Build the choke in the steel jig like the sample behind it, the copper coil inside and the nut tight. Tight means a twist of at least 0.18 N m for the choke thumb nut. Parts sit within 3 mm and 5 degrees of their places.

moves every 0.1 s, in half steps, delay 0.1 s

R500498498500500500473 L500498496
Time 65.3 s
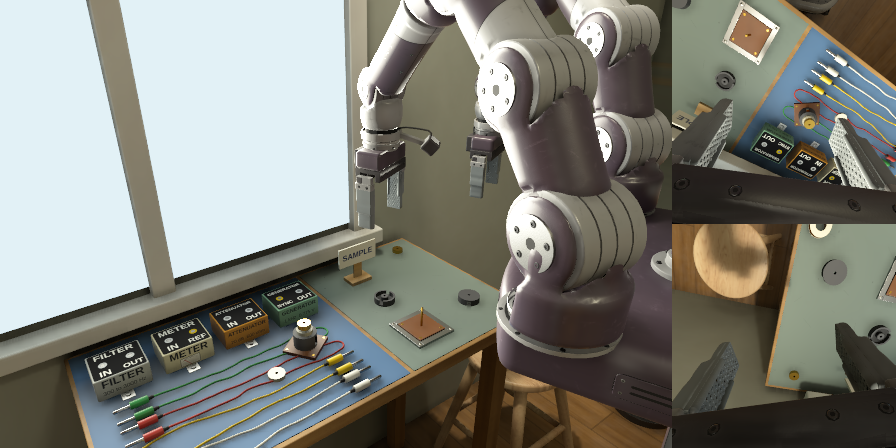C525 R582610527500600499444500417094e596496489 L516595465499600500444500417094e539497414

R485498492500506500500 L489498491
R462498481502518500500 L468498484
R437500470502530500500 L445498473500500498500
R416504462502538500500 L426500465
R406510459500544502500 L416500460
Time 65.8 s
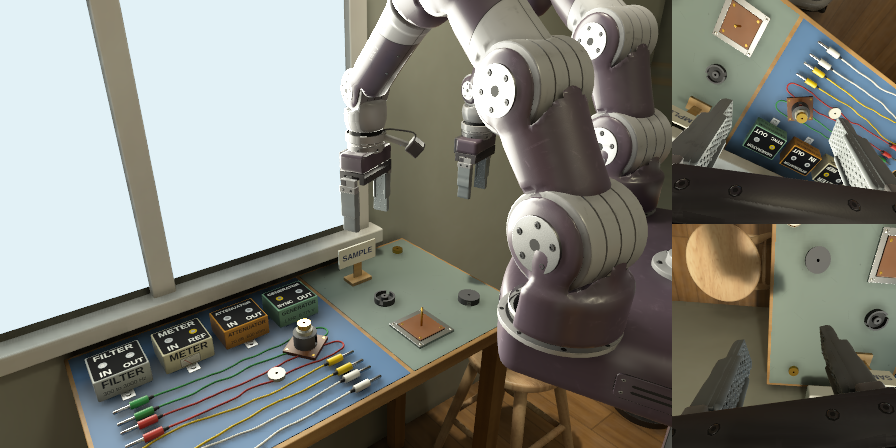C525 R572610523501600500432501427067e592496487 L507595461500600500444501417094e536497412

R404516458500546502500 L414498460
R408522459500546502500 L414498462
R410530459500546502500 L414498462
R412538459500546504500 L414498460
R416548462500546504500 L414498462
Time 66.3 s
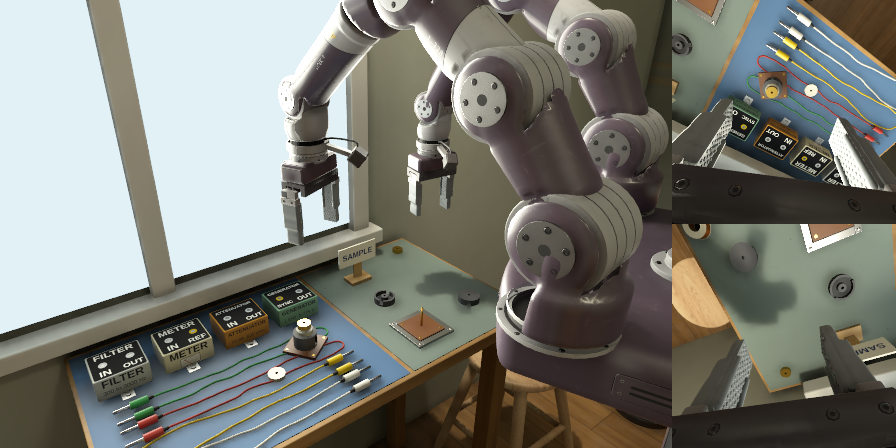C525 R547617512501600501407502463067e576501484 L484595451501600500444501417094e524500408

R424558465498546502500 L427500467
R431570470498546502500 L447500474
R443580475500546502500 L470498484
R454588478500544502500
R468594484502544504500 L500496498
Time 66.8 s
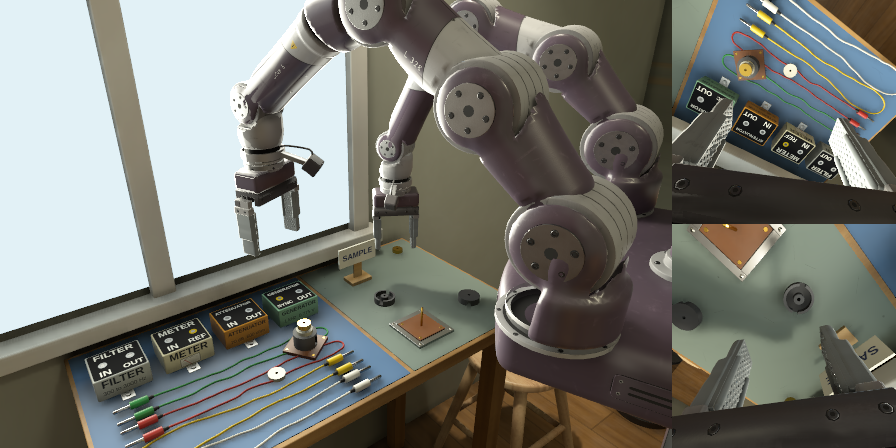C525 R528636504502600500400502505067e559516484 L468596444501600500444500417094e515504405

R479598489502546504500
R487586494500542502500
R495566495500532502500
R500540498502520502500
R502516498
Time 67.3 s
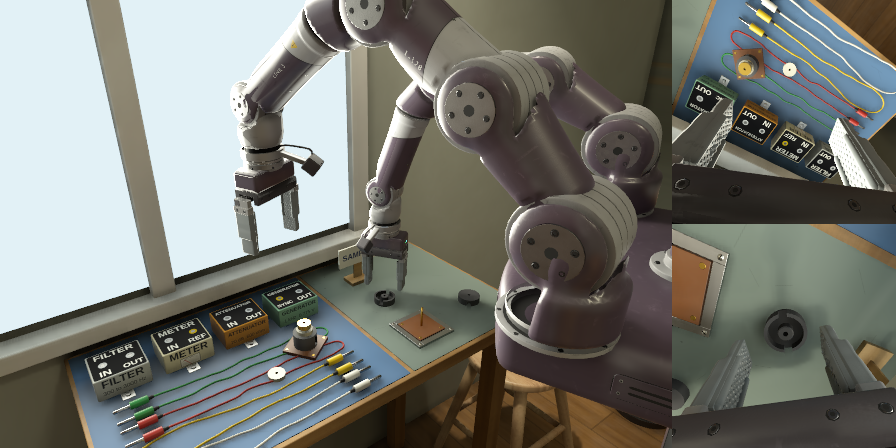C525 R523658502501600500408501540067e549537486 L468595444500600500444500417094e515504405

hold
hold
hold
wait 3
R502496500
hold
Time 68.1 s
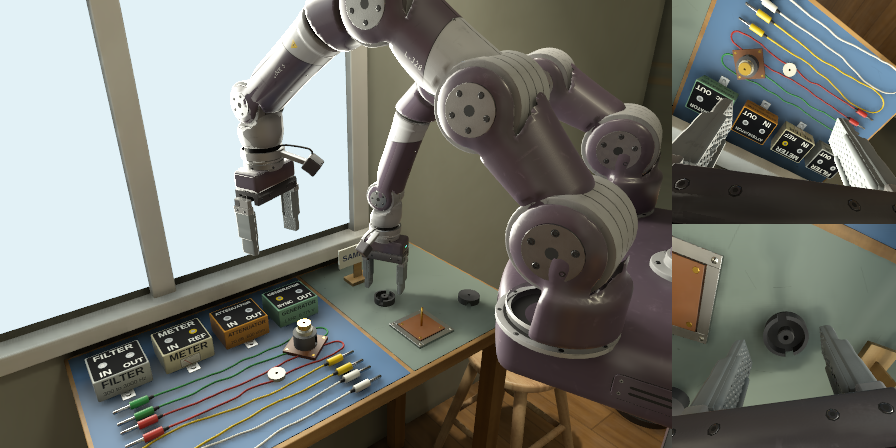C525 R523659502500600500409500542067e548538486 L468595444500600500444500417094e515504405

L502498498
hold
R502504498
R502522502
R502538504 L502498498
R500538502
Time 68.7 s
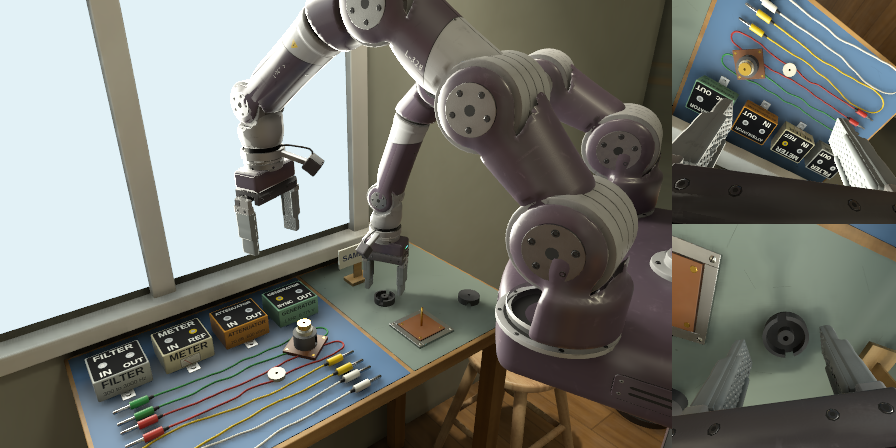C525 R523661502500600500409500542067e548540486 L469595444500600500444500417094e515504405

R500532500
R502516498
hold
hold
hold
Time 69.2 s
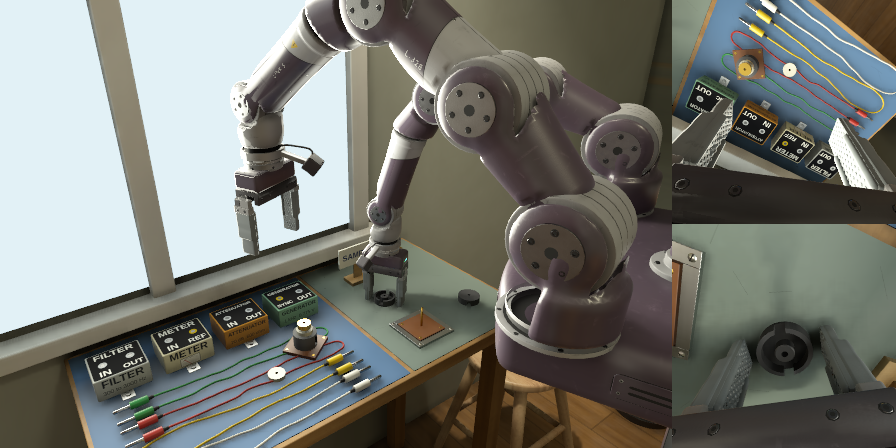C525 R523668503501600500409500542067e547547487 L469595444500600500444500417094e515503405

R500498500500500500470
hold
hold
hold
R502494498500498502500
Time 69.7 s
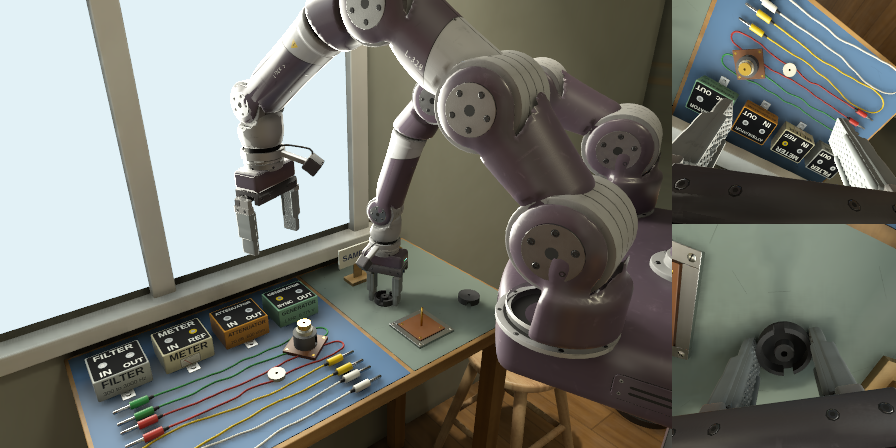C525 R523668503501600500409500542048e547547487 L469595444500600500444500417094e515503405

R502472496500488502500
R505448491500476500500
R515432474500464498500
R527428457500454498500
R540444436498450500500
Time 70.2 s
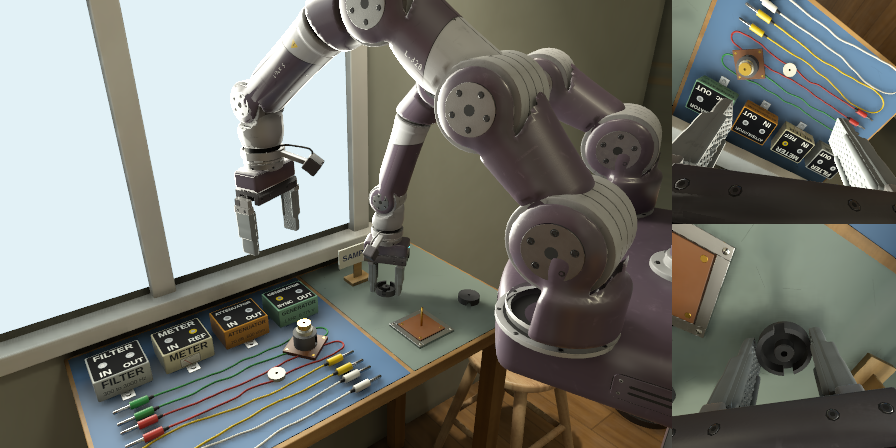C525 R524661502500600500404500529048e549537485 L469595444500600500444500417094e515503405

R548468421498450500500
R552488416500452498500
R550500419500452498500
R540506436498460498500
R529508457498472498500
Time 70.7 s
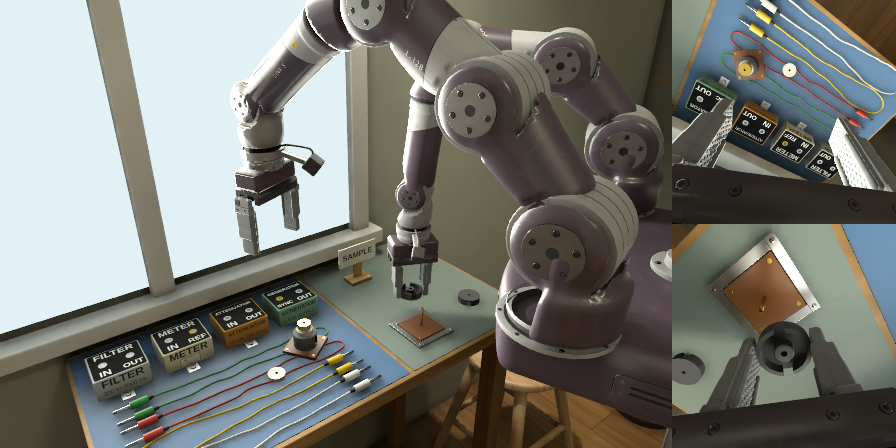C525 R536651481500600501402500479048e551525474 L469595444500600500444500417094e515504405

R517506478500486500500
hold
R502498498
hold
hold
hold
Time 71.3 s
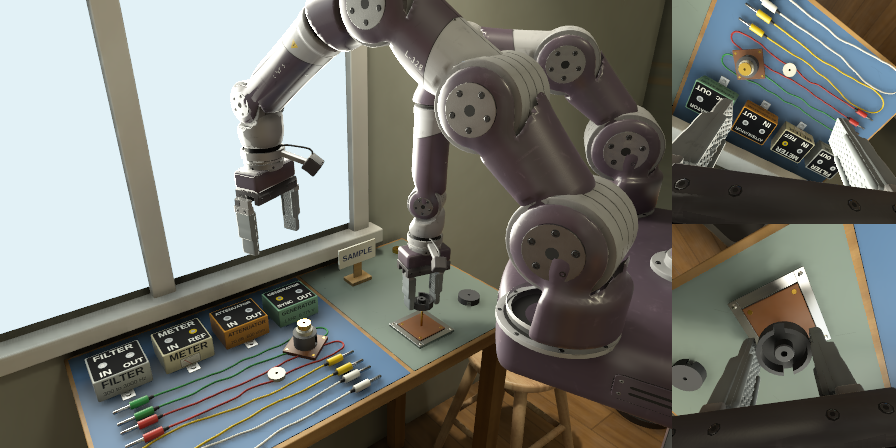C525 R540652475500600500406500467048e550526471 L469595444500600500444500417094e515504405

R502500498
R502506498
R504510498500498500500
R502512500500490500500
R502512500500482500500
R502518500500474500500
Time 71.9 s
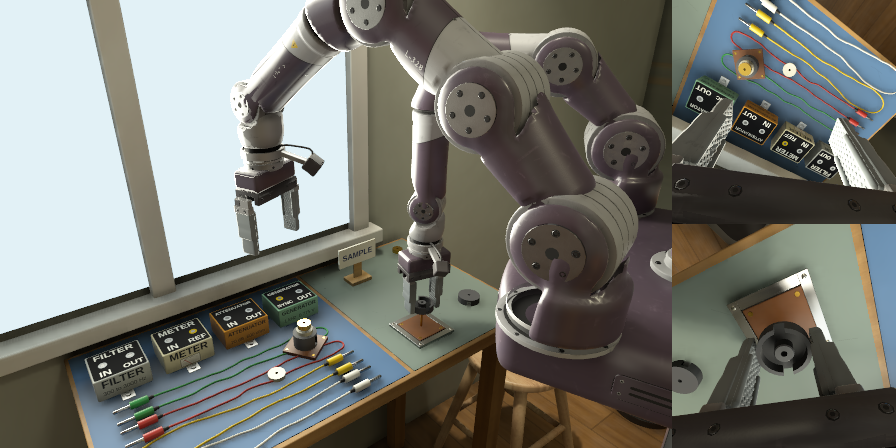C525 R540655475500600500408500462048e549528471 L469595444500600500444500417094e515504405

R502526498500470500500
R502538498500476500500e481540508
R500544500500486500500e475544509 Le498500502
R500534500e483534506
R502518498502498502500e494520501
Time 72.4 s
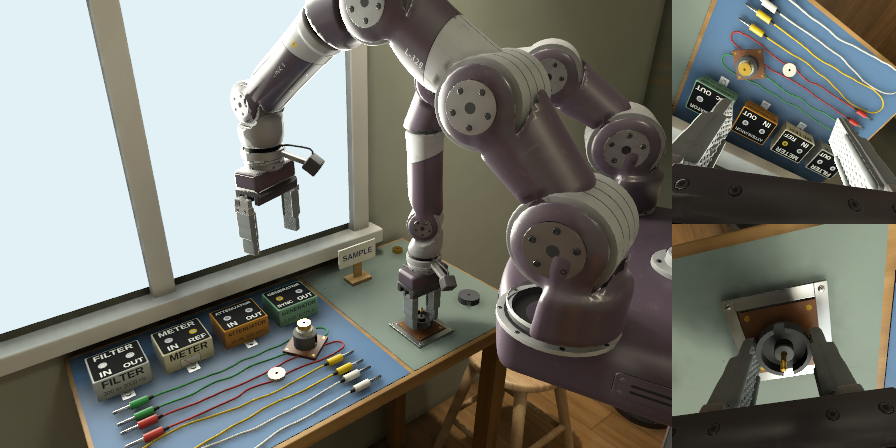C525 R540665475501600499417500445048e545536473 L469595444500600500444500417094e515503405

R502506498e498508502
hold
hold
hold
R502500498500500500511
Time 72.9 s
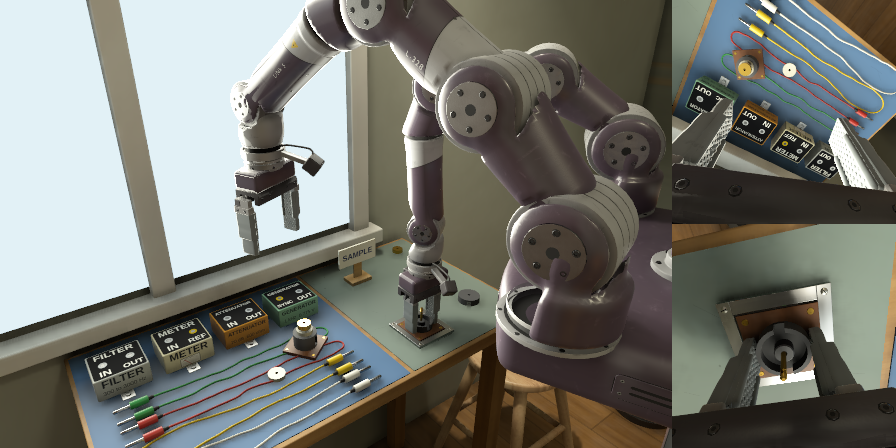C525 R540666475500600500417500444048e544539473 L469595444500600500444500417094e515503405

hold
hold
R502498500500500500500
R502494500
R502472500
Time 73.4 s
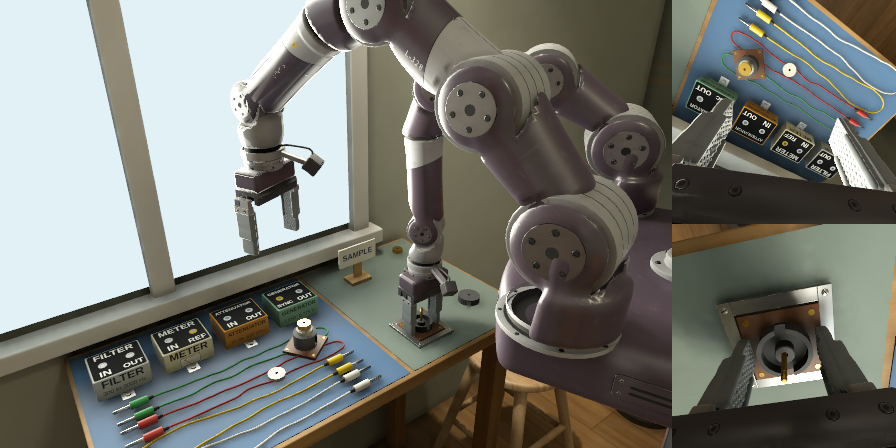C525 R541666475500600500417500444059e544539473 L469595444500600500444500417094e515504405

R504446500
R522434505
R543436513
R570460524
R593486531
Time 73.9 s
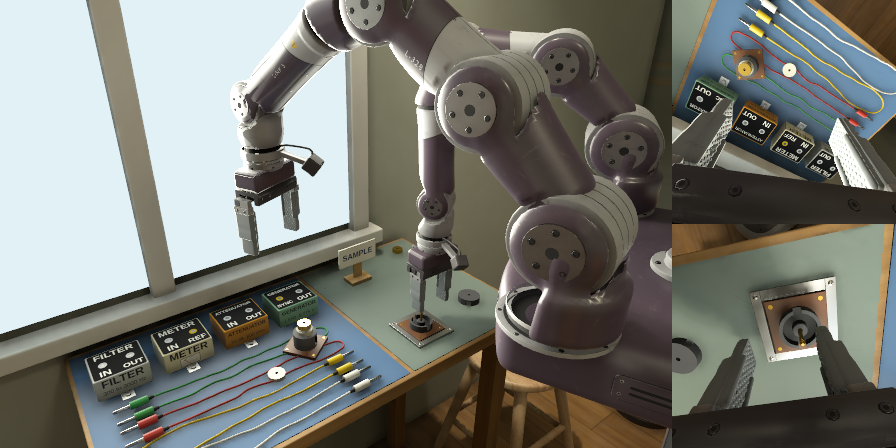C525 R545653477500600500417500444059e550526474 L468595444500600500444500417094e515503405

R603498534
R607500535
R607502535
R607506535
R605512535
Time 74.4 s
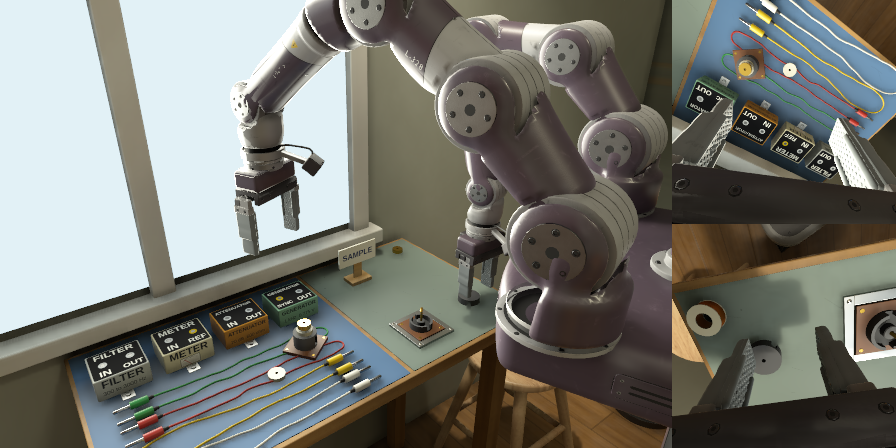C525 R571652486499600499417499444059e566525492 L469595444500600500444500417094e515504405

R599520532
R574530523502500496500
R547534514
R522522503
R506506499
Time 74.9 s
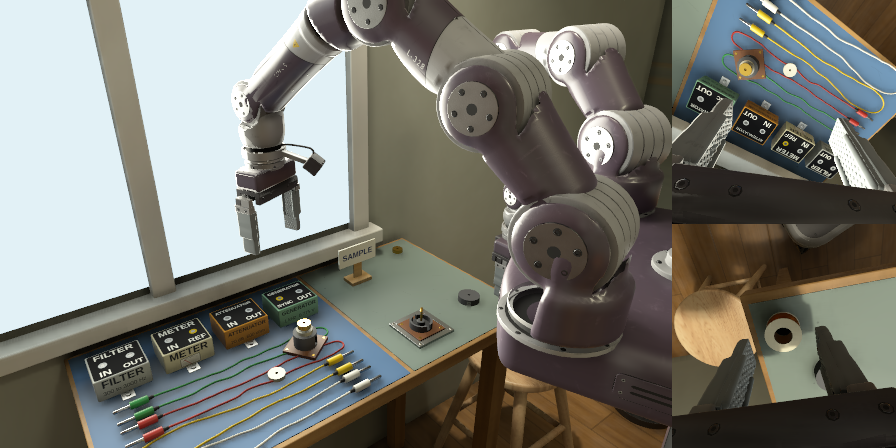C525 R593659493500600499417499444059e586533508 L469595444500600500444500417094e515504405

hold
hold
hold
hold
R500514500
R498526498
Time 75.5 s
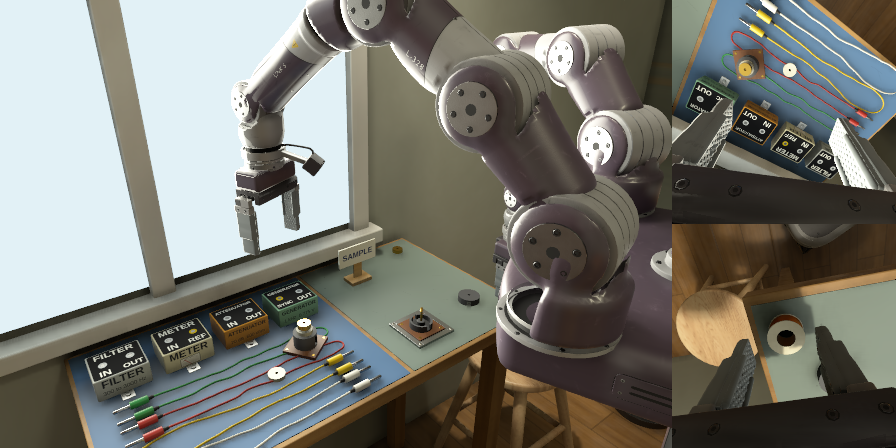C525 R593659493500600500417500444059e587534509 L469595444500600500444500417094e515504405

R498526498
R500520498
R500510496
R500502498
hold
